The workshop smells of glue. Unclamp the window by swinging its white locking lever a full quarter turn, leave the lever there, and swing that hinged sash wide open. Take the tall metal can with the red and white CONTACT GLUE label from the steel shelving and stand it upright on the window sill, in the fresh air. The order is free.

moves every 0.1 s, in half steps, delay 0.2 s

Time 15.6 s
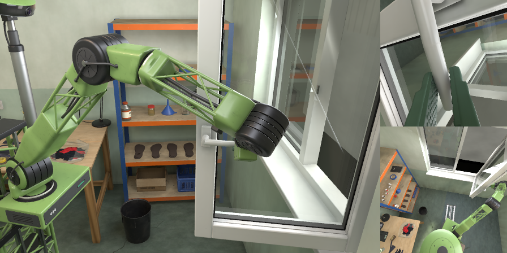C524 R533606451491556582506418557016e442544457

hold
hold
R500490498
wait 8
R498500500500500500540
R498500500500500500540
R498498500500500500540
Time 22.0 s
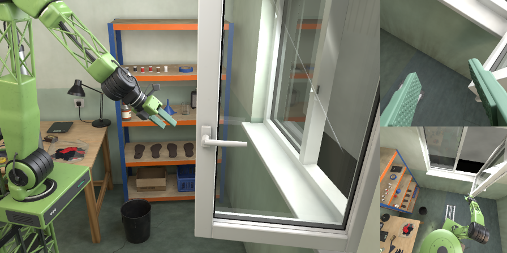C524 R483620515567571520563459434061e356496516

B504501512
B506503520
B508503527
B511503533
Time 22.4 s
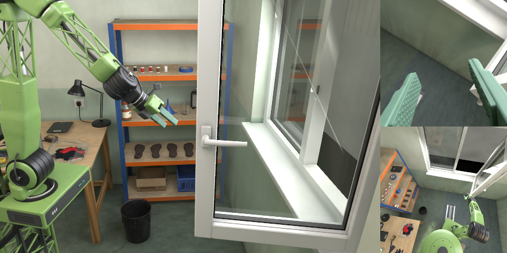C524 R484620520567571523565459436061e358496517

B514503539
B516503546
B518504552
B521504557
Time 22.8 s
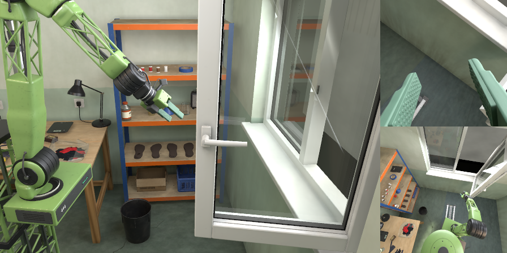C524 R490620539564571530572459444061e364496521

B524503562
B526502566
B529501570
B531499574
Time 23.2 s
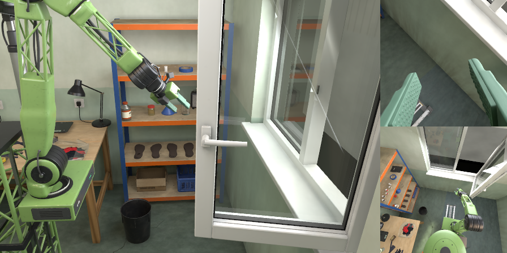C524 R494620569557571541581459459061e374496528

B533498578
B534496580
B535493582
B535491583
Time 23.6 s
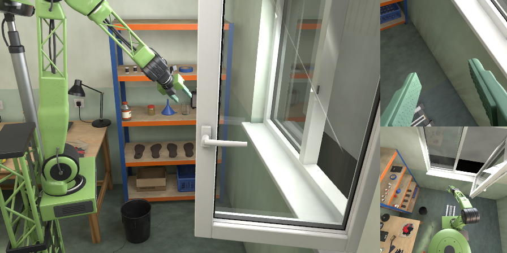C524 R493620605546571553589459479061e386496537

B535488584
B535486584
B534484583
B532482583
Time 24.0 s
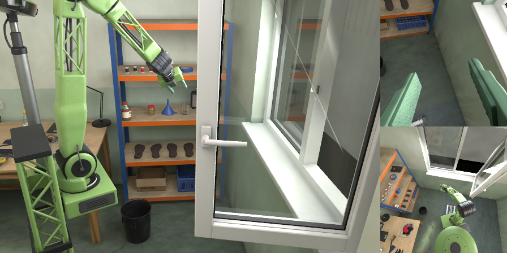C524 R485620638531571563591459502061e399496546

B530481581
B527480579
B525479576
B522479573
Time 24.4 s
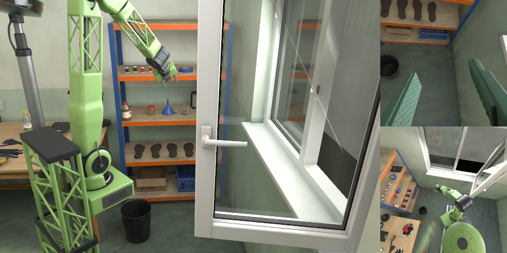C524 R470620664514571569588459524061e409496553

B519480570
B517481565
B514481560
B511482555
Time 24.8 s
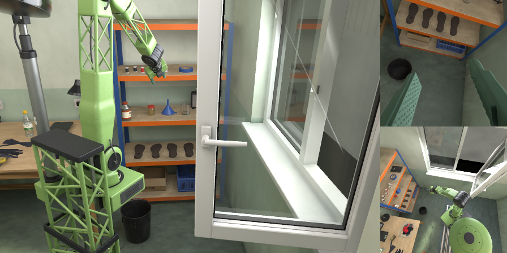C524 R451620679500571570581459542061e415496558

B510485550
B508487544
B506488538
B505490531
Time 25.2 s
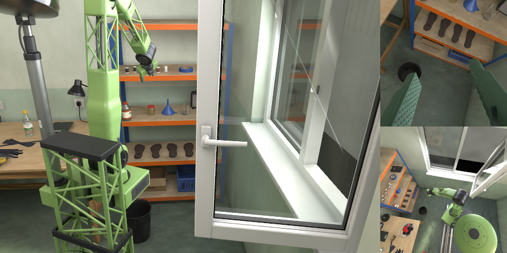C524 R436620686489571569573459554061e419496561

B503493524
B502495517
B501497511
hold
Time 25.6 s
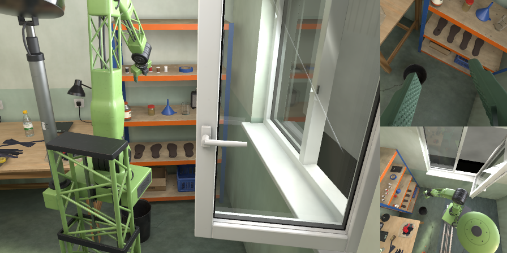C524 R427620688483571568569459560061e420496562

hold
hold
R500502506500500500533
R496510532500498504500
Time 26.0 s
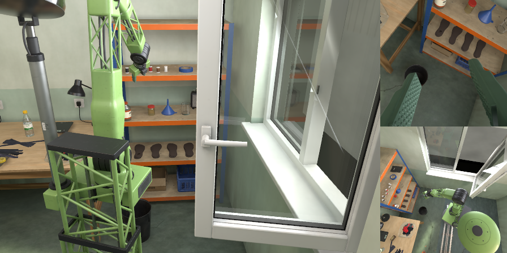C524 R426620688483571568569459560061e420496562

R490522567499496508500
R486534595497494510500
R483540605497492512500
R481546611499492514500
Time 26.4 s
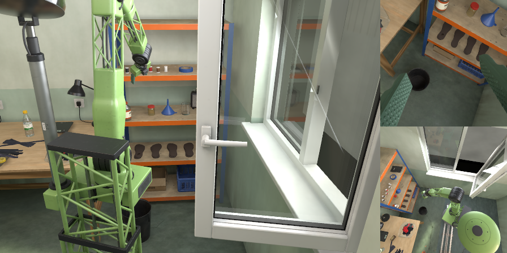C524 R425624701477571567569463563094e423499577

R480552616499494514500
R477558614499494514500
R477562610499492514500
R477568610499492514500
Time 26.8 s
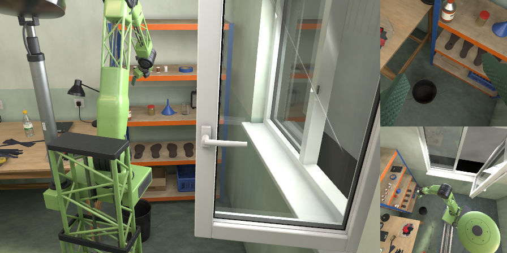C524 R420635725467569564569471567094e427507606

R475572606501494514500
R474576600501494514500
R474580596499494514500
R472584594499494514500
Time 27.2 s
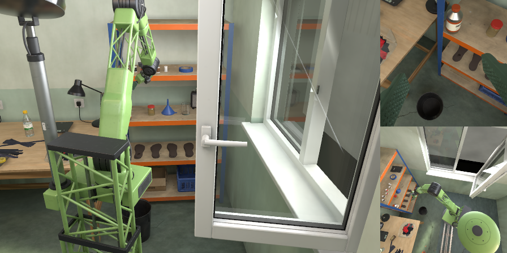C524 R415651748456566561567479571094e431522635

R470588590501494514500
R471592584501496514500
R471596580499496514500
R471600574499494514500
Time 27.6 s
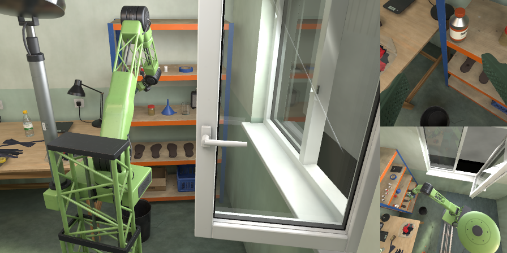C524 R409670768447562558566487574094e433541660

R471604572501494514500
R468606566501496514500
R466606562501496514500
R468604566501496512500
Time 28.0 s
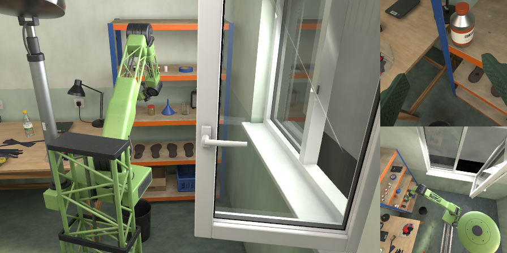C524 R402693783439556555564494577094e433564681

R469600574501498510500
R472582586501498508500
R474562596500498506500
R480542596500500504500
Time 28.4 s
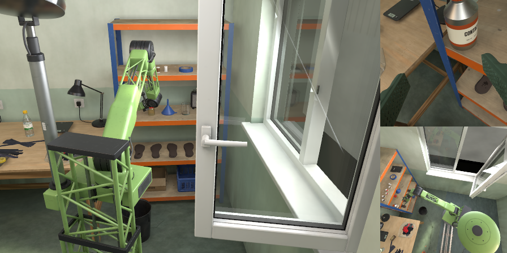C524 R396714799433551553562499579094e431589697

R482528585
R486516567
R491508551
R496502528
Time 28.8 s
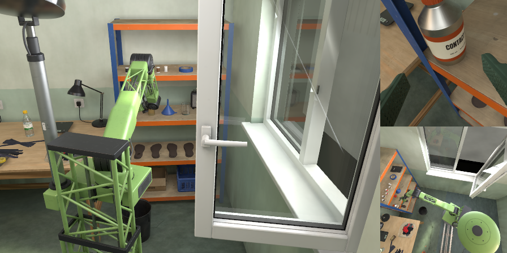C524 R392721817432550553561501579094e429606705

hold
hold
hold
R497502512500492500500
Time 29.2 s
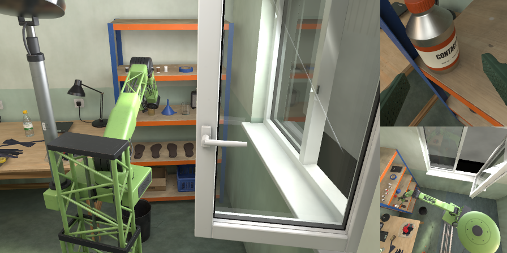C524 R391722821432550553562500579094e428608706

R491502523500482500500
R490506527500474500500
R485504523502470500500
R483506523500468500500
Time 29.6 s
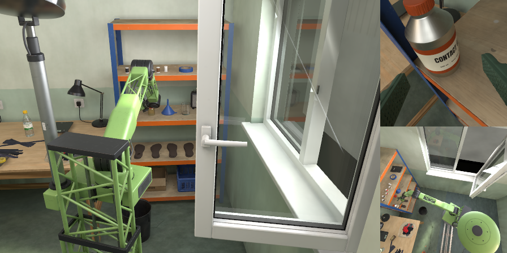C524 R389722825426550545552500585094e429616708

R479508521500468502500
R473506520500468502500
R467508516500468500500
R459510517500472500500
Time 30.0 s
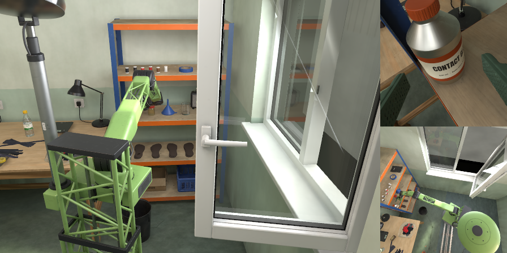C524 R385723829417550525530500596094e430635713

R453510515500478502500
R451510509502484502500
R454510505502490502500
R464506504500494502500
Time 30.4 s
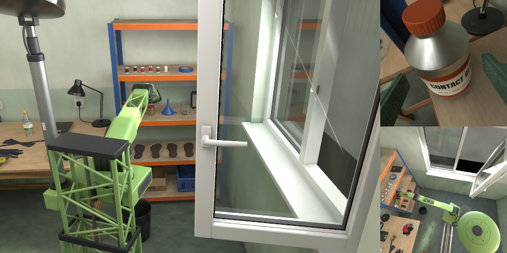C524 R376726832414551510512500599094e425656716

R472506504
R484504501
R494498500
hold
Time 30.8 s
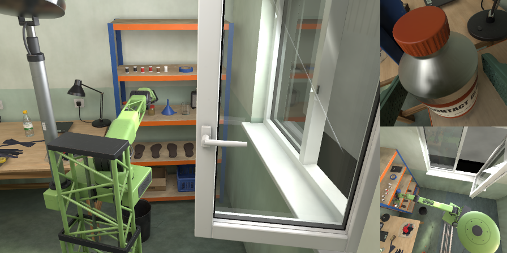C524 R370727833414550508509500600094e421663717

hold
hold
hold
R500500500500500500460
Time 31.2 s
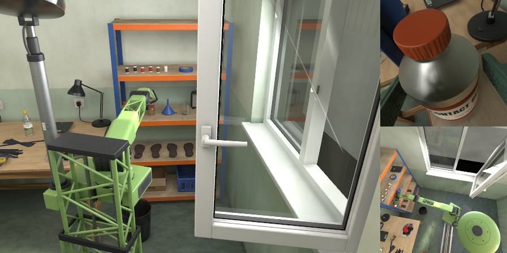C524 R370727833414550508510500600094e421663717

R500500500500500500460
R500500500500500500460
R500500500500500500460
R500500500500500500490
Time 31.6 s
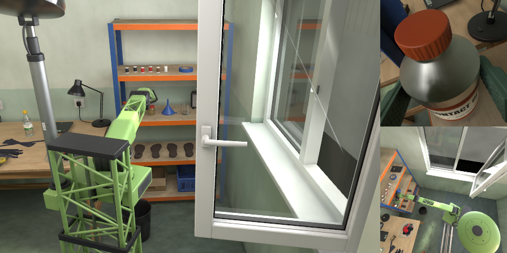C524 R370727833414550508509500600079e421663717

R500500500500500500490
R506494500500500500490
R518486499
R526480492500502500500
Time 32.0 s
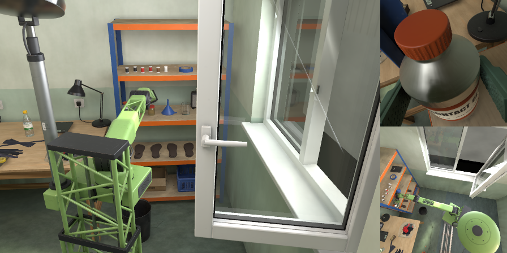C524 R370727833414550508509500600079e421663717

R523480478500506500500
R520482469500508500500
R515484461500510500500
R511492455500514500500
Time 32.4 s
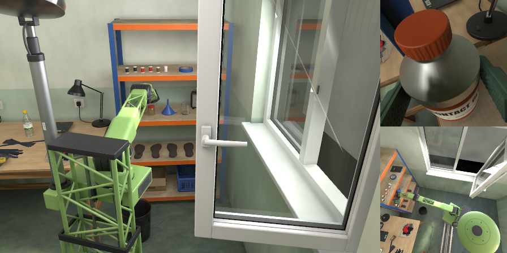C524 R375723829414550512513500599079e424647715

R507492449500514498500
R508492445500516498500
R512492437498520500500
R515490427498522500500
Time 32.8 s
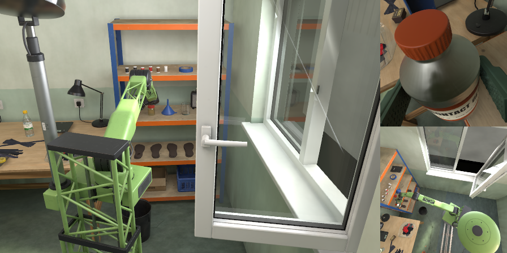C524 R376722819416550522525500597079e425623711

R527486424500524500500
R555482424500528500500
R583476428498532500500
R600470433498534500500
